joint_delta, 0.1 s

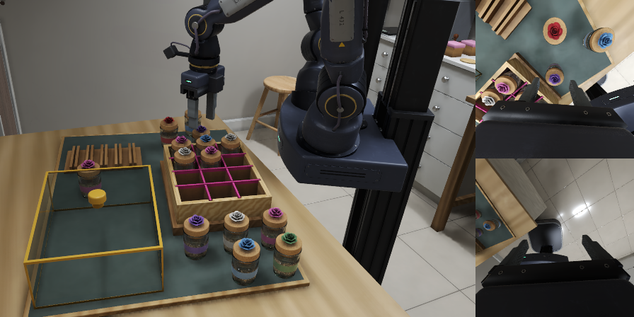R joints -12 13 11 91 -21 85 26, 414 -165 1124, 0 0 -100, 0 -100 0, 110. L joints -7 13 -3 116 -24 55 -9, 378 229 969, 0 0 -100, -45 -89 0, 60. Torso joints 509. Base. Camera 266 1158 1384, 2 -87 -48, -100 -6 7

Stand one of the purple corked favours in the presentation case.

L502508498505497487503500 B500500500
